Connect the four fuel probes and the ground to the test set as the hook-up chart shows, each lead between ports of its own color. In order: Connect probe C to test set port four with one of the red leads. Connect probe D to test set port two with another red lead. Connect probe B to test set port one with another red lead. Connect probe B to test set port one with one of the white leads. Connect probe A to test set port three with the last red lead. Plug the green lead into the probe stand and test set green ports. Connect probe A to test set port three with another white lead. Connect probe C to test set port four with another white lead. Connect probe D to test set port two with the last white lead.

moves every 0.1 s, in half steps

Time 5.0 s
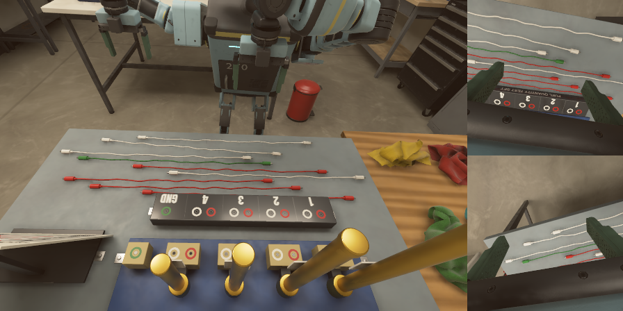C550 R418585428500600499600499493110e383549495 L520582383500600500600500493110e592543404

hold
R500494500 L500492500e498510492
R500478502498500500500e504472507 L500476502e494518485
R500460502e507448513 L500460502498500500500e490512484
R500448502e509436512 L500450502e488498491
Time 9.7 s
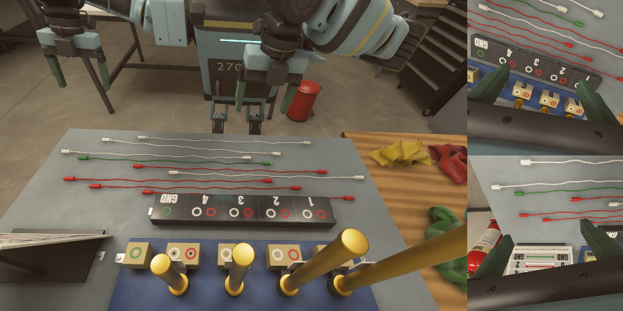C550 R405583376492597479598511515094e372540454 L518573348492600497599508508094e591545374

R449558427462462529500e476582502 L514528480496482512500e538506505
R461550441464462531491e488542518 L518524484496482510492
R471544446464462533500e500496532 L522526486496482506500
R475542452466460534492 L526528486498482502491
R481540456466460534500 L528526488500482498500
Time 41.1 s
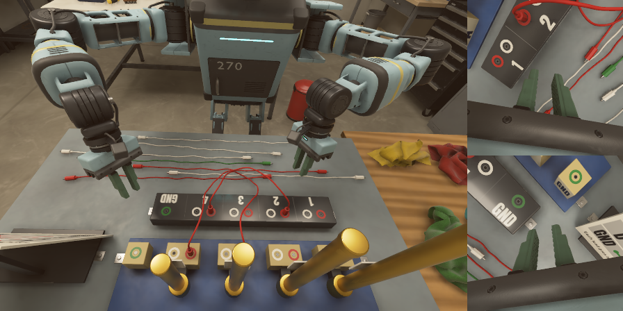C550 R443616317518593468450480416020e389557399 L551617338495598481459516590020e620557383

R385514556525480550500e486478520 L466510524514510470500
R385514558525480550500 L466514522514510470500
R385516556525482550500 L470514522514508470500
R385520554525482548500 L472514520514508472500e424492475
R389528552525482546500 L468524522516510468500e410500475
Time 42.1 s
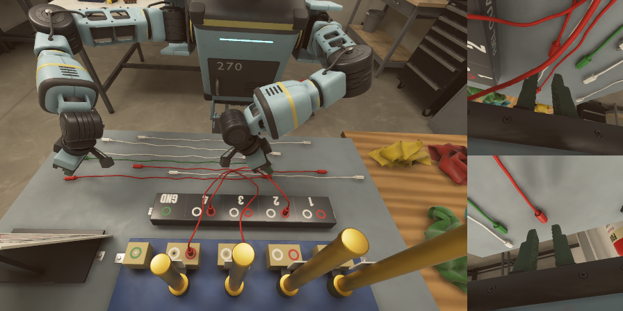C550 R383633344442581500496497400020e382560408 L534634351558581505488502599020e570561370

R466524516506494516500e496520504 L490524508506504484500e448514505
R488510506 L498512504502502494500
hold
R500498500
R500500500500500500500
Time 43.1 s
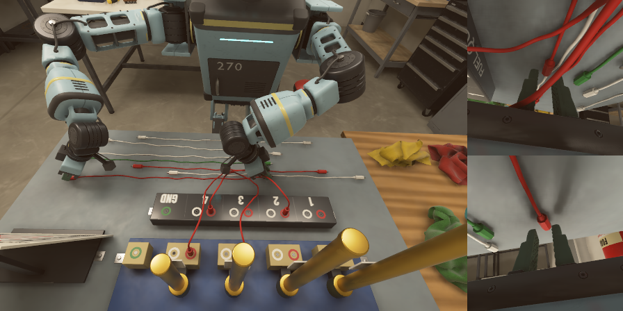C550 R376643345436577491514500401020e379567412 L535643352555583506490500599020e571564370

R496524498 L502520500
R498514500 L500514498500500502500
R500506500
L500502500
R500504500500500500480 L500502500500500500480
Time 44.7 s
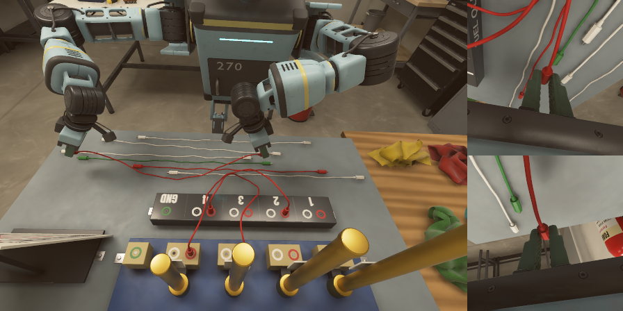C550 R382625356446583488512494401012e372564427 L531625361534594499480508598012e583552371

R578434479492514470500 L494434476483484538500e574458519
R602456465490516468500 L510460474484488530500
R615476456490516468500 L520478472488490524500
R619488452492514470500e531478438 L524484470488492522500
R621496450492514470500e537478435 L528488470490492520500
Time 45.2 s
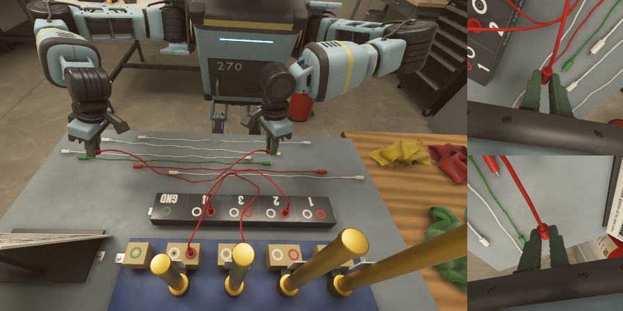C550 R409617347469594487495485401012e377558416 L534615353509599489467514594012e601547376

R621496448490514470500 L532490470490492518500
R623496448490514468500 L534492468488492520500
R621496450490514470500 L534496468488492520500
R621494450490514470500 L534492466490492520500
R621494450490514470500e549500445 L534492468490492518500
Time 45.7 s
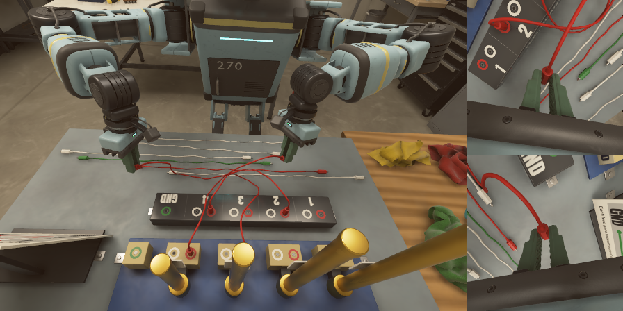C550 R442616334493598481477480405012e389557400 L543613345493598480458515589012e617549382

R619494448490514470500e551496449 L536492467490490520500
R619494448490514470500 L536492468488490520500
R619492448490514470500 L534490466488492520500
R619494448490514470500 L534492468488492518500
R617492448490516470500 L536490466490492520500
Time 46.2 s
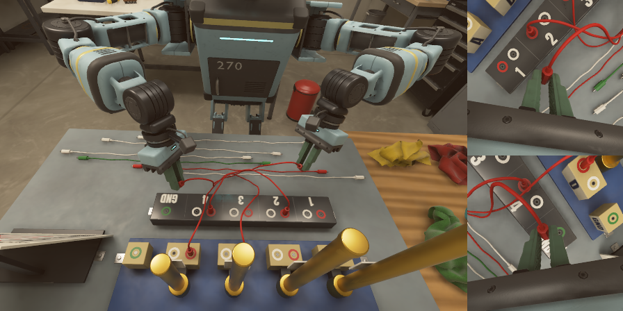C550 R475614320517595472459481411012e404558386 L552611336477592469448515584012e630554390

R619492448490516470500 L536492468490492520500
R619492448488514470500 L536492468488492520500
R617494446488514472500e570514465 L536490467488492520500
R617492446488514470500e574514467 L534490468490492520500
R617492446490514470500 L532492468490492518500
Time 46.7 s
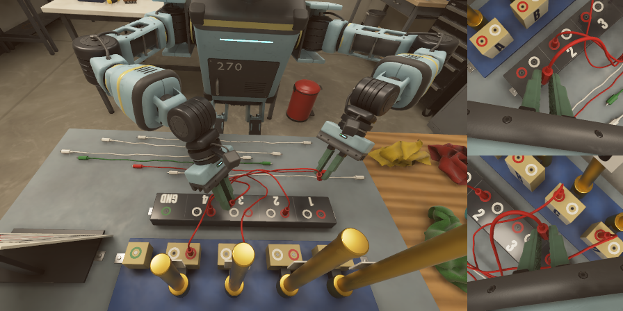C550 R507612307537584461443487419012e423563376 L561608327463583459439512578012e639559398

R617488446488514470500 L530494470488492518500
R615494446488516472500 L530500472490492518500
R611502446488516472500 L528506472488490520500
R603514447490514474500 L526518472486490524500e518520524
R581540451492510478500 L522550472482488532500
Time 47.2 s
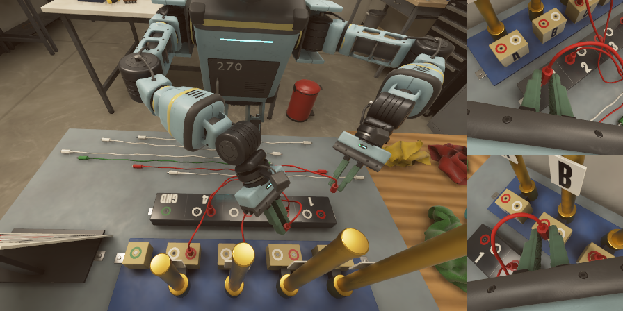C550 R538613294551569449431498428012e447571371 L568610319452569446431507572012e645564405

R555560457492508486500 L516578476481484536500
R532562470494506492500 L506582486484486530500
R516544480496504496500 L500558494488492520500
R502524490 L496530500494496510500
R498508496498500500500 L498512502
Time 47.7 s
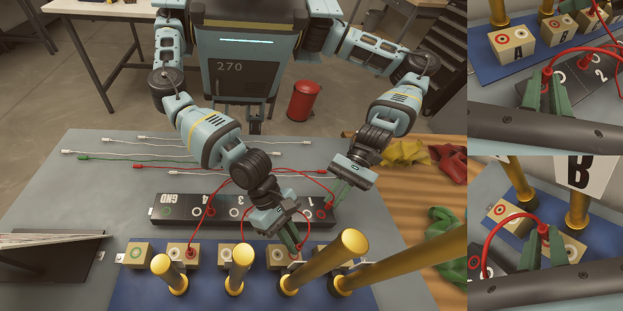C550 R544624288554564445428500430012e460580373 L569625316445553436424499565012e647576409

hold
hold
hold
hold
R500512500 L496512498
R502524502 L496526496
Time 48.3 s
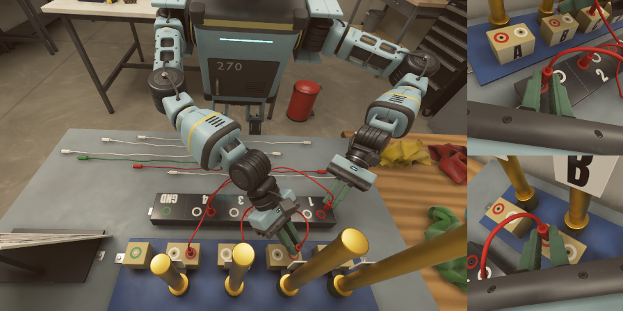C550 R544626288554564445429500430012e461581373 L569627316445553436424500565012e647576408

R504528500 L496530496498500500500
R502522498 L498522498
R502518500 L498520500
R500520498 L500518500
R500520500 L500520500
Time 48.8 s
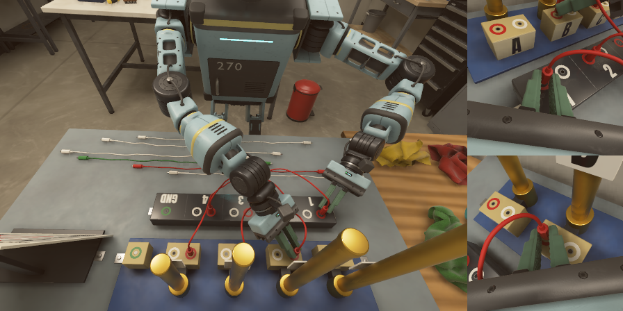C550 R545630288554563445429500430012e463584374 L568632315445552435424500565012e646580407

R496528502 L502526502
R496534502 L502532502
R496538502 L502536502
R496534502 L502536502
L502528502508500496500
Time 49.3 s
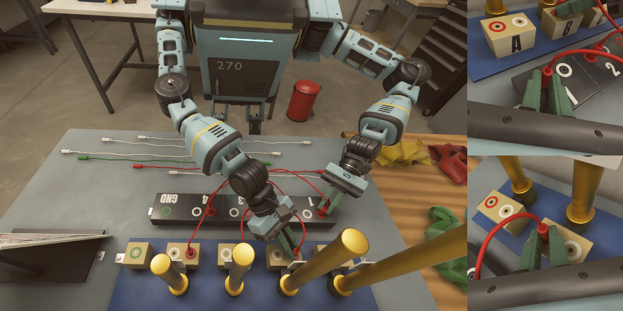C550 R545632288555561444429500430012e463586374 L568634315444549434424501565012e645583408

hold
hold
R496514502 L504512502e500484494
R496500502 L504500502
R494498502 L502496502
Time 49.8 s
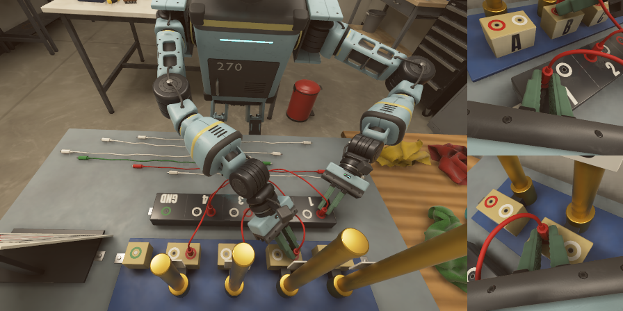C550 R545632288554563445429500430012e463585374 L568634315444552435424500565012e645580407

hold
hold
R500498502500500500500 L500498502500500500500
hold
hold
hold
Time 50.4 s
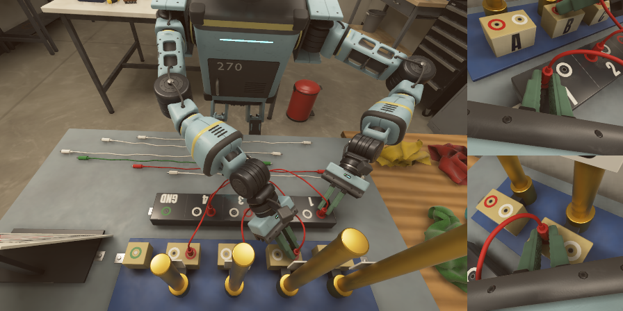C550 R545632288554564445429500430012e463585374 L568634315445553436424500565012e645580407

L500500502
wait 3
R500500500500500500510 L500500500500500500510
R500500500500500500508 L500500500500500500508
hold
hold
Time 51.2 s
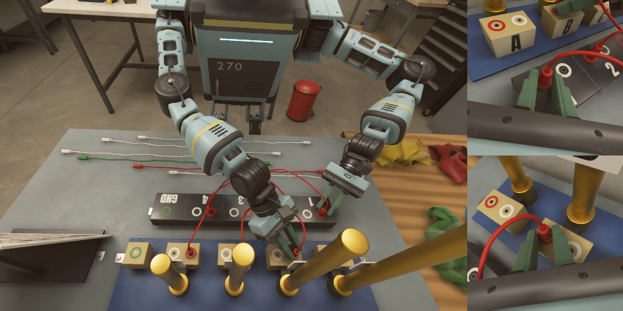C550 R546632288554564445429500430020e464585374 L568634315445553436424500565020e645580406

R496496504 L506498506502500498500
R480478520502500502500 L522482524504504488500
R464460535502498506500 L537466541510508478500
R459452541506494512500 L541456547516514466500
R463454541508492518500 L537454547521518458500
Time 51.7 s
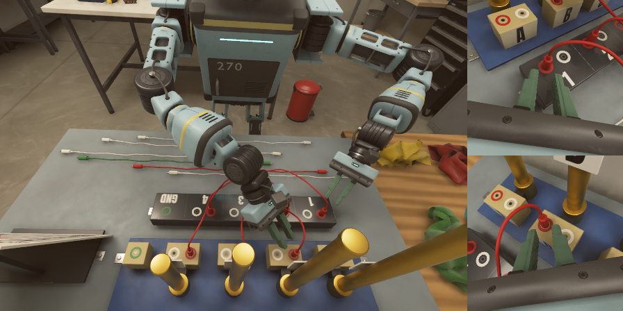C550 R539625294552567447430498429020e451579372 L575628322450565442428507569020e649571411

R469458536510490522500 L533456542523520456500
R470466534512490524500 L533460538523520454500
R466470534512490526500 L535464538523520454500
R459476539514488528500 L537468537523518454500e488458484
R445484549516486534500 L538480533521516456500
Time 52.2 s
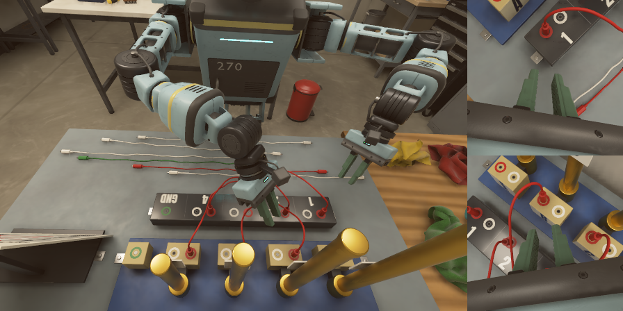C550 R529616303539582459438490422020e445568372 L584618333475590464447518583020e648561410

R429492557519482540500 L538488529519516460500
R417504565521480544500 L536498529518514466500
R409510569523480546500 L536500525516512468500
R405514573523480548500 L536506525516512470500
R403514573521480548500 L536510523516512470500
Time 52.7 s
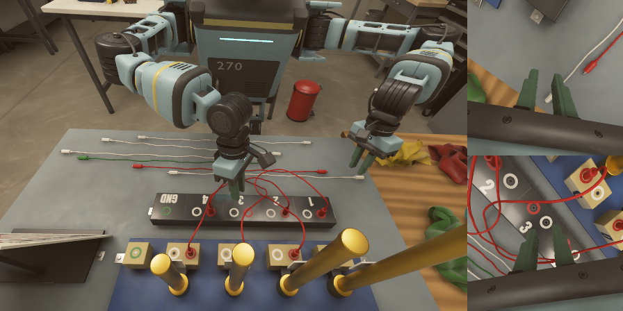C550 R507617320508597478458484411020e436559373 L594617340502598480465519592020e646556407

R403514571523480548500 L536514525514512470500
R403514569523482548500e478474508 L534514524514510472500
R403518571523482548500 L534516522514510472500e490488488
R403524569521480548500 L534520522514512470500e486492482
R411532561521482544500 L536528523515514464500e484498478
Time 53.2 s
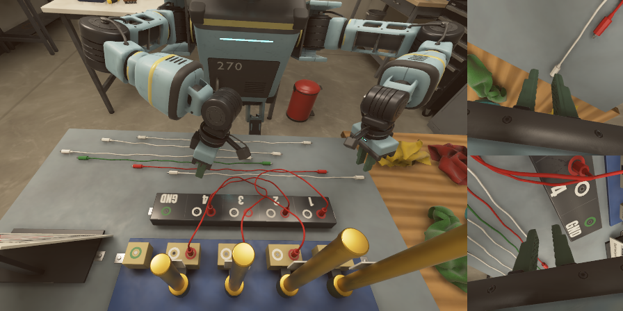C550 R481620338468595493481487403020e429553375 L604621346527596490480516597020e643554404

R419546557519484542500 L540546527521516458500e478510468
R425550551517484540500 L540550521521518454500e467510458
R429562549517486536500 L534558520521518456500e461514455
R445552539514490528500 L524548514516514466500
R464534526508492520500 L516532510510510476500
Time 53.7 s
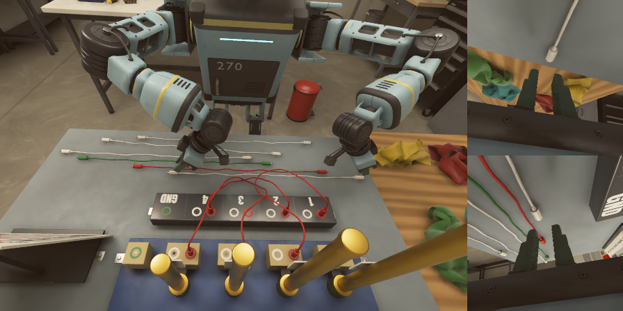C550 R461633351439579500497498400020e428558375 L613634352560580499498502600020e635557395

R482520514 L510520508506504488500
R496504504
R500500500500500500500 L500498500500500500500
hold
R498504500 L500504500
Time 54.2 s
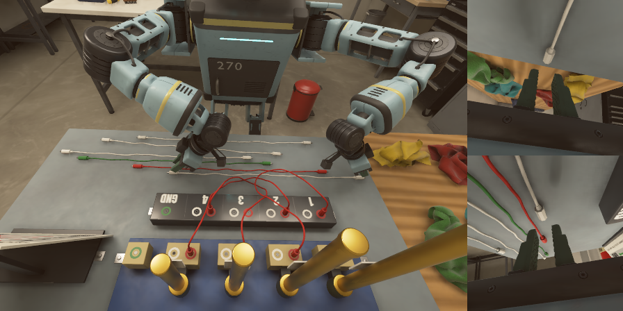C550 R459636353436577500499499400020e428559375 L614636353564577500500500600020e634559393

R490520502 L506520500
R482536502502500500500 L510534502
R482540502 L508538502500498500500
R488534502 L506534502
R494526502 L504528502
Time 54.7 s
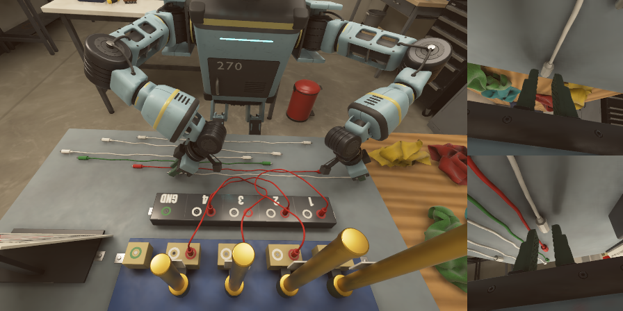C550 R456644353436577501499501400020e427564375 L616644353564577501499500600020e634563392

R498518500 L502518500
R500510500 L500510500
hold
R500504500
R500504500500500500480 L498502500500500500480
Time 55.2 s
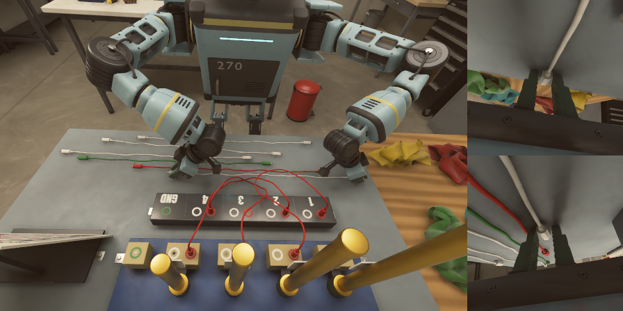C550 R455646353436577501499500400020e427565375 L616646353564577501499500600020e633564392

hold
hold
L500502502
hold
hold
R512480502498502490500 L488478502494492510500
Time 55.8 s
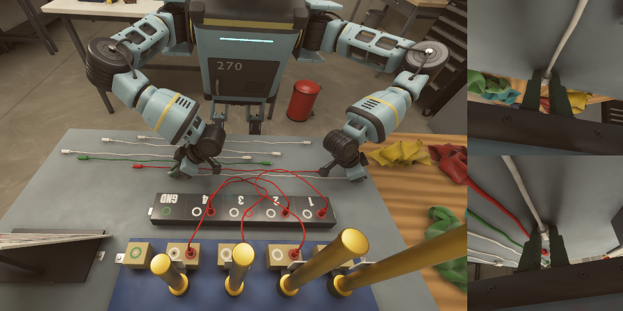C550 R455646353435576500499500400012e427565375 L616646353564576500499500600012e633564392

R524456502494506482500 L476454500486486520500
R536430495490512474500 L464430495478480530500
R546424489488514468500 L454424493476476534500
R558430471485516464500 L446430481475474536500
R569446455483516460500 L442444471475474536500e510476516
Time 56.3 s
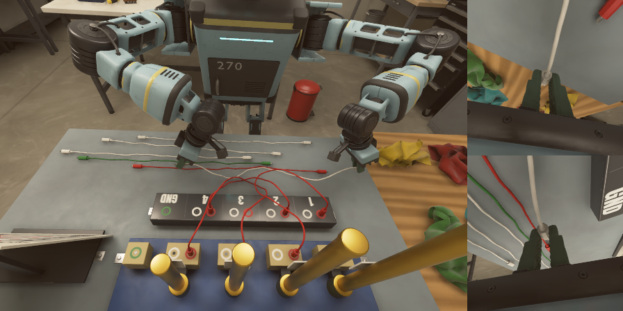C550 R466630351456590498488492401012e420557378 L606630351542590495478516596012e640558399

R581460435481518456500 L437458461475476536500
R587470423479518456500 L435466457475476536500
R589476417479518454500e520506492 L433470455475476536500
R589480417479520454500 L433472451474476534500
R589476415477520454500 L431472451474476534500
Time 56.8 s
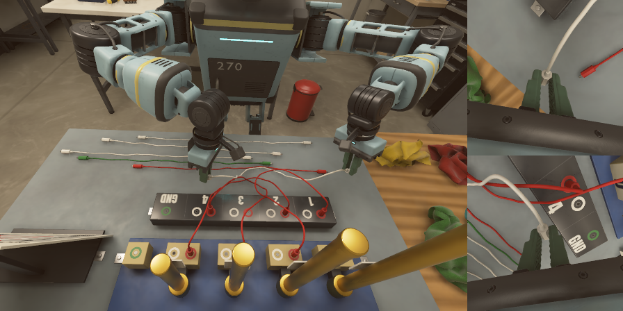C550 R486622333490599488468485406012e424557376 L590621341516597481453525585012e640556399

R591476415477520454500 L431472451475476536500
R589476415477518454500 L433470451475476536500
R589476415477518454500 L433468449474476534500
R589474413477520452500 L435472451474478534500e490502488
R587476413477520452500 L437476453474478534500e490504488
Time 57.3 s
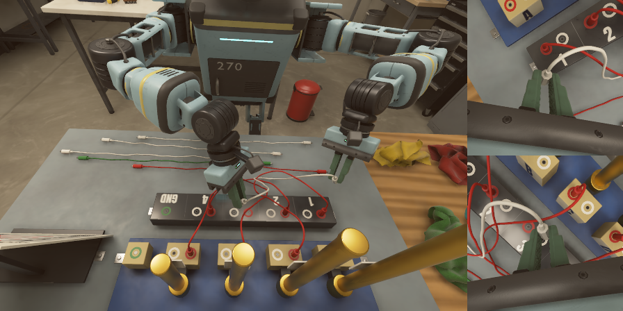C550 R513615309530589466444488418012e433564373 L570612326490590458426522564012e637557396

R581488419479518456500 L443488457473476536500
R575502425479516460500 L449506459473474536500
R561532439484514466500 L464542467473474536500
R545554453486512474500 L478570476474476534500
R530556468490508482500 L490574486478482528500
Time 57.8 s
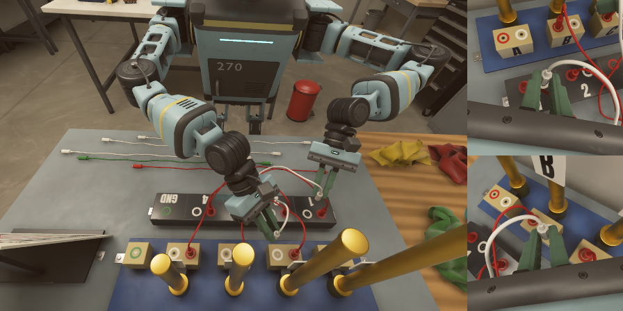C550 R531618291552568449431498428012e445576372 L558618317476572435409506541012e636567394

R520542482494506490500 L496556494484488518500
R508524492 L500532500492494510500
R502510498498500498500
R500504500
hold
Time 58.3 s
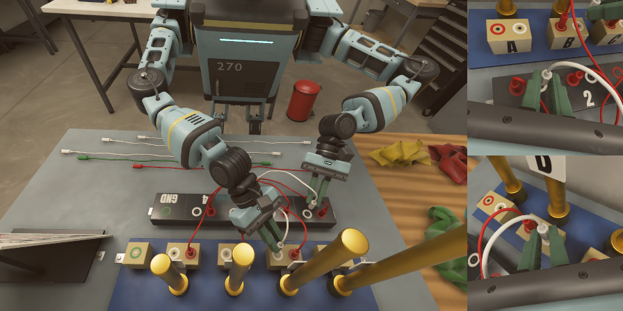C550 R534624289554564445429500430012e448581372 L558625316473564428407500535012e637575395

hold
hold
R504512498 L502514498e496500496
R506526494 L502526496500498498500
R504530494 L502530496
R502522496 L500524498
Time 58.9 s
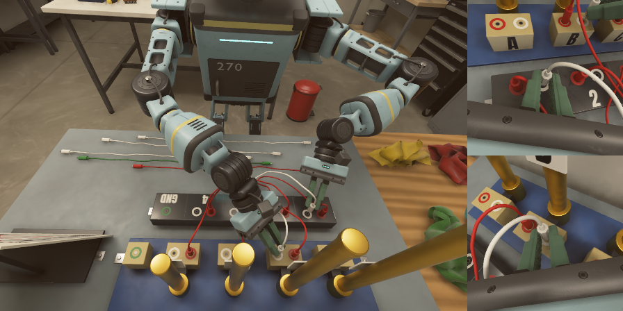C550 R535628288554564446429500430012e451583373 L558629315474565428406501535012e636576395

R502520498 L498522498
R502520498 L498520498
R500524500502502502500 L500520500
R498530502 L502528502
R498536502 L502534502
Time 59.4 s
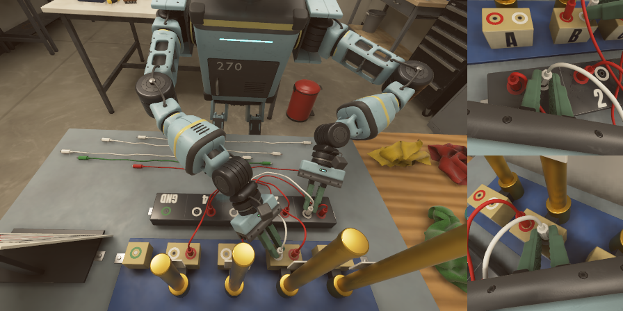C550 R535631288554563444428500430012e452585373 L558632315474563427406501535012e635579395

R498540502 L502538504504500500500
R498536502 L502534504
hold
hold
R498516502 L502514504
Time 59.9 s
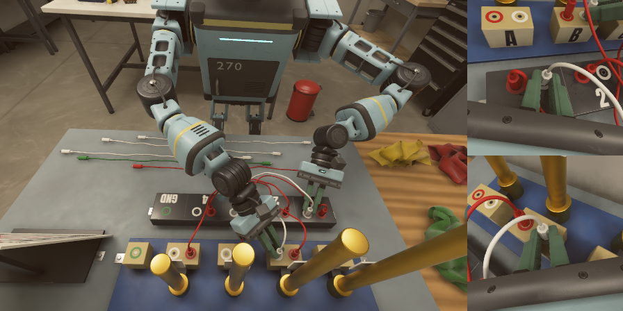C550 R535632288555561443428500430012e452586373 L558633315473561426406501535012e636581395

R498500502 L502500502e500482496
R498496502 L502498504
hold
hold
R500498502500500500500 L500498502500500500500
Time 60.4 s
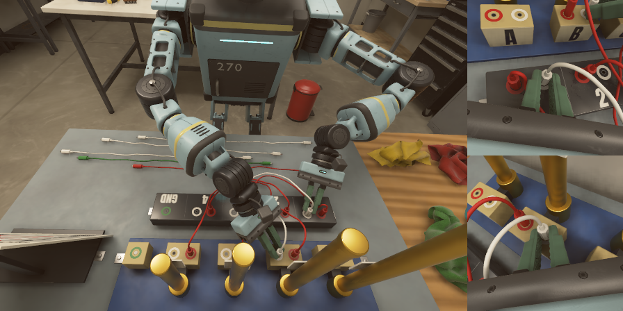C550 R535632288553564445428500430012e452585373 L558633315473564428406500535012e635579394

hold
hold
hold
R500500500 L500500500
hold
hold
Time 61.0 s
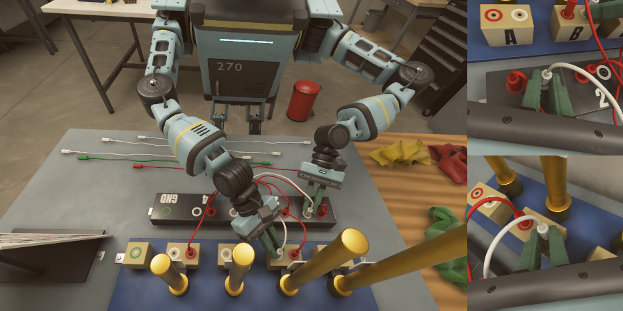C550 R535632288553564445428500430012e453585373 L558633315473564428406500535012e635579394

hold
R500500500500500500510 L500500500500500500510
R500500500500500500508 L500500500500500500508
hold
hold
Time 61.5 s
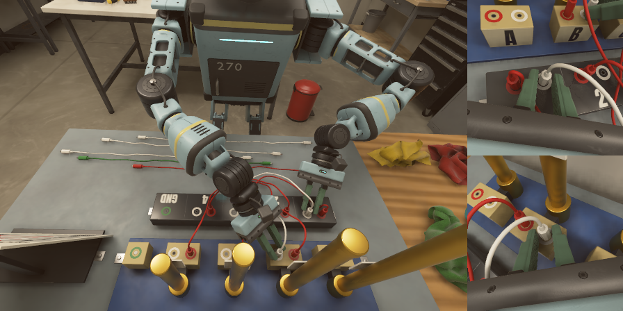C550 R535631287553564445428500430020e453585373 L558633315473564428406500535020e635579394

R496498506 L502498506502500498500
R480478522502498504500 L510478528506504492500
R465458536504494508500 L519458550512510484500
R457446545508492518500 L523446560520518474500
R457450547512488526500 L523446560525526464500
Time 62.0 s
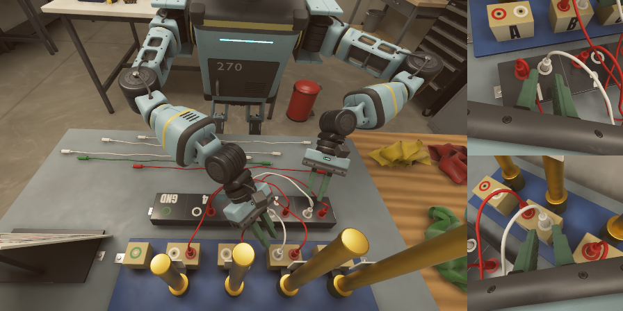C550 R529624294550569448431497428020e442579372 L561626323476572435409508542020e639571397

R461454543514486530500 L525450554529528460500e500426502
R461464541516486532500 L529460548531528460500
R455472545516486534500 L537470541531528460500
R445482551519484538500 L545482537529528462500
R431492557521482542500 L550492529527526464500
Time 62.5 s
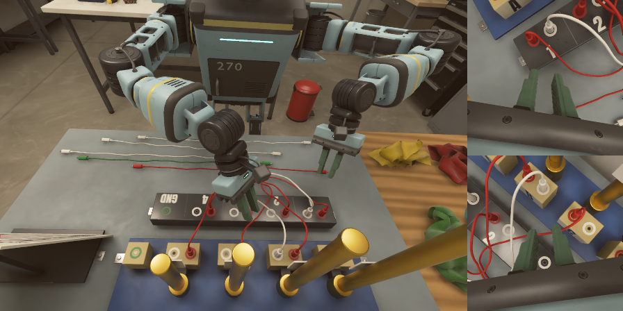C550 R516616306532588464443488419020e437566373 L570616336493591460430524567020e639557398

R421502563523480548500 L554500523526524466500
R413512569523478550500 L558504517526522466500
R409512569523478550500 L560508515526522466500
R409514569523480550500 L562510513524522466500e490486492
R409514569523480550500e486474506 L562514513524522466500e492488492
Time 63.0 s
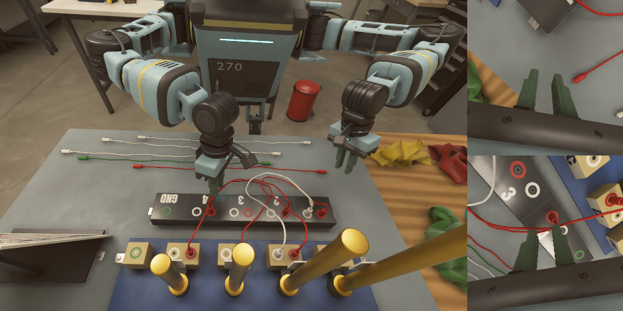C550 R493618323495599484465483408020e431559374 L586618340517597480455525585020e637553397

R409518569525480550500e488478506 L560516513524522468500e490494492
R409522565523480548500 L558520513524522468500e490496490
R417534559523482546500 L560532511525524464500
R425542553521482542500 L562540511527526462500
R431554549519482542500 L560552509527528462500
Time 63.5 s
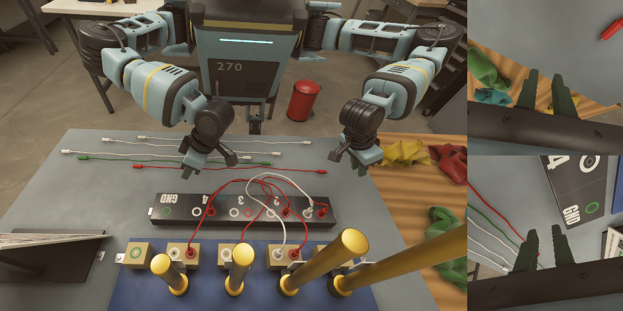C550 R470625339456590497488491401020e427557375 L602625344545589495482514597020e634553394

R435560547517484540500 L552560509525526462500
R451552537514488532500 L540552507520520470500
R466536524510492520500 L526534504514514480500
R484518512506496510500 L514516502506508490500
R494506504 L504506502502502496500
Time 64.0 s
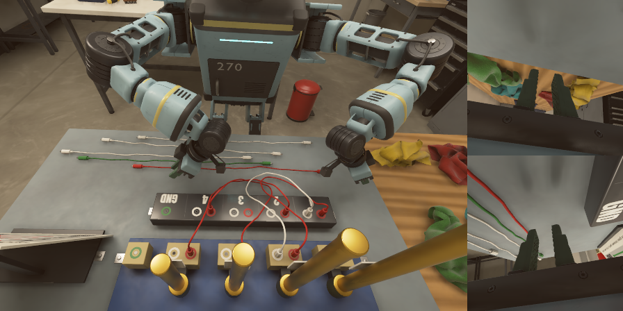C550 R459636347436577501499500400020e429562374 L611636345564577500500500600020e629558388

hold
hold
R500500500
B498496500
B495489500
B492481500
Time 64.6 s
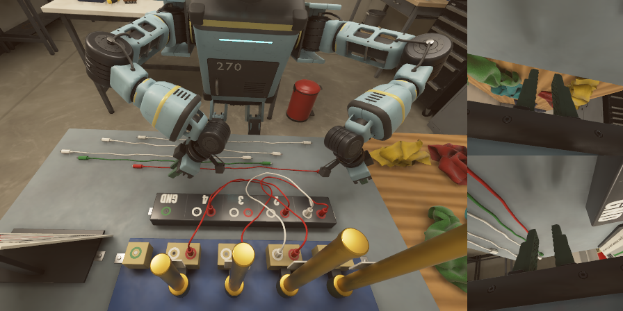C550 R457636348436576501499501400020e427562375 L610637346564577500500500600020e627558389

B490475500
B488470500
B487468500
B486467500
B487467500
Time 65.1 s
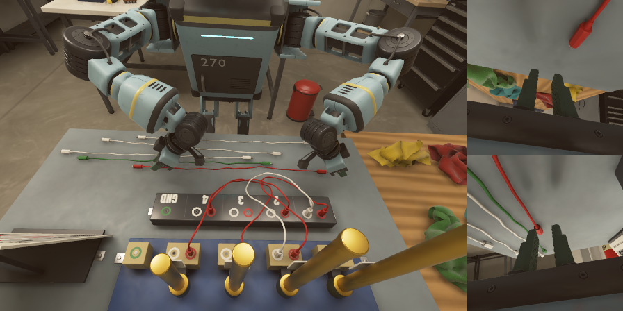C550 R441636354436577501499500400020e411562382 L594636353564577500500500600020e611558396

B488470500
L500500498 B489474500
L502502498 B491480500
B494487500
B498494500
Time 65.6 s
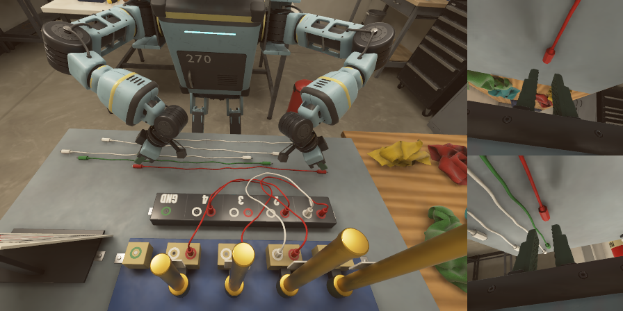C550 R428636360436577501499500400020e398562387 L581636358564576500500500600020e599558401

hold
hold
hold
hold
hold
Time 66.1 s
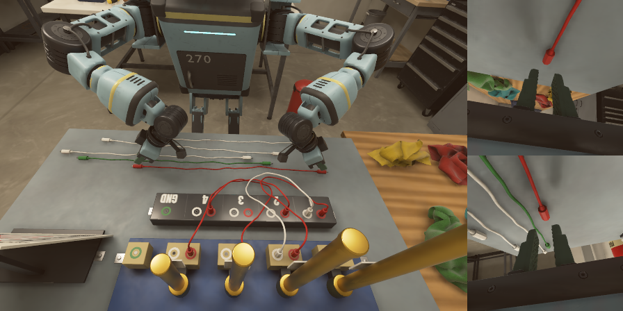C550 R428636360436577501499500400020e398562387 L581636358564577500500500600020e598558401

hold
hold
R488518498 L508518502500502500500
R478536498500498500500 L516536502500504500500
R476542498500496500500 L516540502500504500500
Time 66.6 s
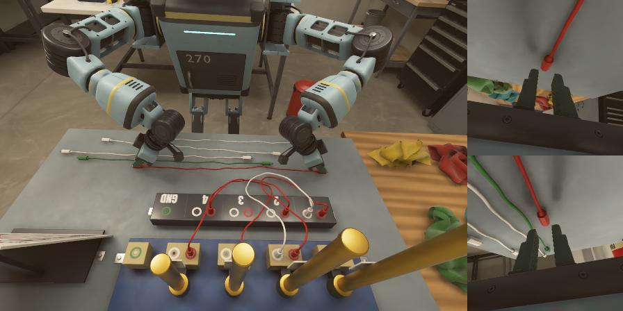C550 R425641360436577501500501400020e397564388 L583641358564577499502500600020e599560401

R484536496 L510534500500504500500
R492528498 L506528500500504500500
R498522500 L502522500
R500512500
hold
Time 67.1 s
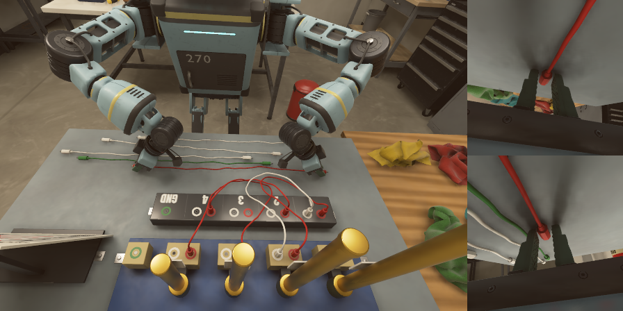C550 R424646359436577500500500400020e397568388 L584646358564577498504500600020e599563401

L500502500
R500504500500498500480 L500502500500500500480
hold
hold
hold
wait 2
